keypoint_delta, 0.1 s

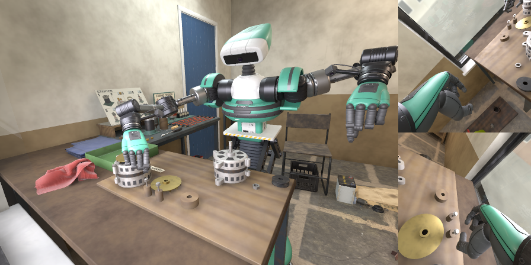R -192 269 563, 0 100 0, 42 0 -91, 10, tips 18 29 106, 18 65 107, 6 43 75, -10 40 66, -22 39 60. L 397 151 477, 1 100 0, 73 0 69, 19, tips 15 -23 124, 15 -71 125, 6 -44 74, -10 -40 66, -21 -39 60. Base. Camera 371, -1 25 97, 100 5 0

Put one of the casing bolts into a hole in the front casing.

R501518500501499500500499500t500500500i500500500m500500500r500500500l501500499 L500500500503499503497499497t500500500i500500500m500500500r500500499l500500500 B500500500
